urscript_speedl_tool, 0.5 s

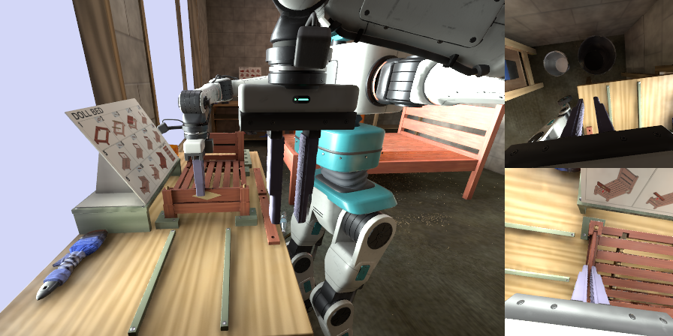R -153 318 634, 1 100 0, -7 0 100, 7. L 50 172 279, 0 100 0, -100 0 -9, 24. Base. Camera 425, 0 36 93, 100 -1 0

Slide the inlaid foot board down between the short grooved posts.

speedl(in_tool([0.000, 0.000, 0.002, 0.00, 0.01, 0.00]), a=5) # right
rq_move(160) # right
speedl(in_tool([0.000, 0.000, 0.000, 0.00, 0.00, 0.00]), a=5) # left
rq_move(208) # left
set_base([0.000, 0.000, 0.000])
